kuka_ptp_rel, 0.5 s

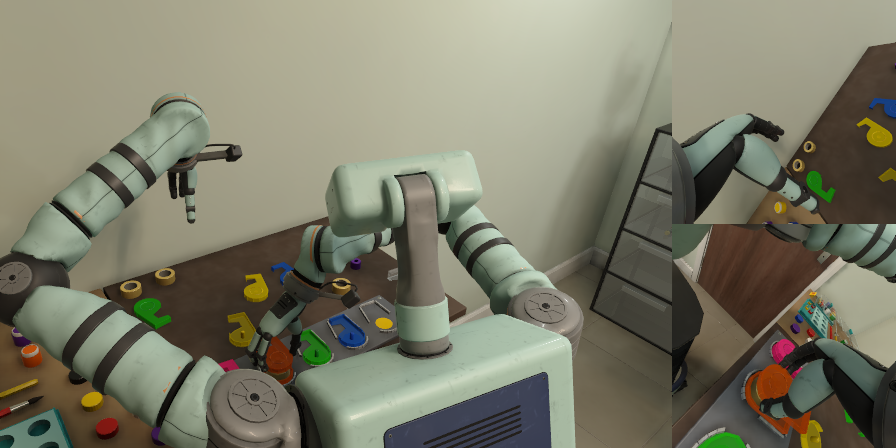R joints 116 38 -72 117 113 -62 22, 369 109 50, 0 -1 -100, -20 98 -1, 44, tips 13 10 104, 18 66 106, 3 67 105. L joints 122 75 -55 103 126 -120 96, 576 204 253, 0 0 -100, -100 0 0, 81, tips 13 10 103, 18 -89 104, 3 -90 105. Torso joints 77. Base. Camera -262 341 689, 78 -40 -49, -43 -90 6

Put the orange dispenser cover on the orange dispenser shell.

R: PTP_REL {A1 -0.24, A2 -0.35, A3 -0.27, A4 -0.01, A5 -0.69, A6 0.22, A7 0.22}
R: GRIP(29.3)
